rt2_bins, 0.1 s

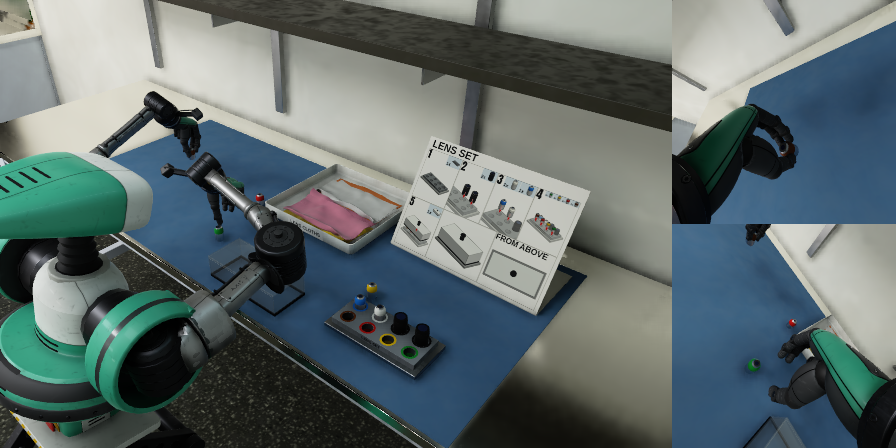R 509 182 101, 3 3 -100, 87 49 4, 45, tips 15 17 125, 24 77 126, 6 77 126, -10 41 66, -22 39 59. L 655 513 119, 4 3 -100, -88 -47 -5, 16, tips 15 -30 124, 24 -59 125, 6 -62 125, -10 -43 56, -22 -42 51. Base. Camera -241 -873 906, 62 55 -55, 66 -75 0

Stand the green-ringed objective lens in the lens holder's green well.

0 128 133 126 128 128 128 134 128 128 128 128 128 128 128 128 128 128 128 128 128 128 128 128 128 128 128 128 128 252 128 128 128 128 128 128 128 128 128 128 128 128 128 128 128 128 128 128
